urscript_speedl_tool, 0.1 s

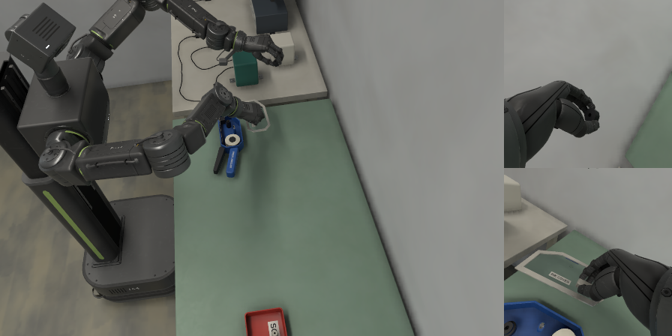R -58 985 937, 1 97 26, 99 -5 13, 7, tips 13 29 105, 20 48 106, 5 50 105, -9 35 47, -18 35 42. L 26 829 1035, 64 77 -3, -73 62 29, 17, tips 12 -24 104, 20 -54 105, 5 -53 105, -9 -36 47, -18 -35 43. Base. Camera 1080, -5 80 60, 100 6 0

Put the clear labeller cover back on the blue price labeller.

speedl(in_tool([-0.024, -0.209, 0.011, -0.07, 0.00, 0.06]), a=5) # right
rq_move(255) # right
set_thumb([0.000, 0.000, 0.000]) # right
set_index([0.000, 0.000, 0.000]) # right
set_middle([0.000, 0.000, 0.000]) # right
set_ring([0.000, 0.000, 0.000]) # right
set_little([0.000, 0.000, 0.000]) # right
speedl(in_tool([0.000, 0.000, 0.000, 0.00, 0.00, 0.00]), a=5) # left
rq_move(248) # left
set_thumb([0.000, 0.000, 0.000]) # left
set_index([0.000, 0.000, 0.000]) # left
set_middle([0.000, 0.000, 0.000]) # left
set_ring([0.000, 0.000, 0.000]) # left
set_little([0.000, 0.000, 0.000]) # left
set_base([0.000, 0.000, 0.00])
